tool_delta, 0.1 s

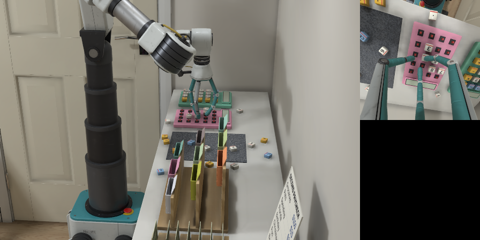R 76 807 1844, 0 100 2, 34 -1 94, 32, tips 0 -24 200, 18 10 200, -20 12 199. Base. Camera 853, 0 41 91, 100 0 0

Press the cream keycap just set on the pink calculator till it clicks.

R492478483501499502509t500500500i508513505m500500500
